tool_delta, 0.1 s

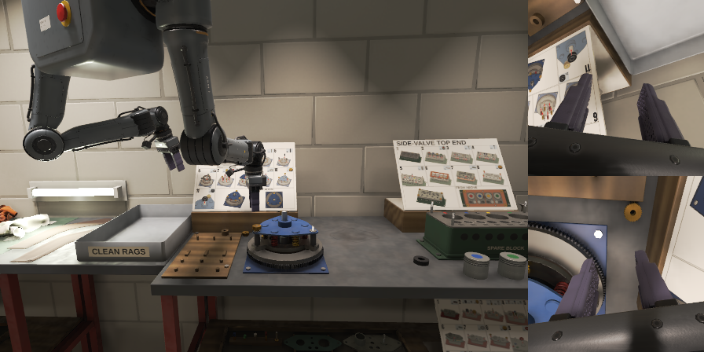R -42 301 1040, 0 100 0, -19 0 98, 43. L -356 160 1142, 22 95 24, -75 0 66, 52. Base. Camera 419, 0 18 98, 100 2 0

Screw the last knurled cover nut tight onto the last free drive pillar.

R510508504499501467500 B500500500
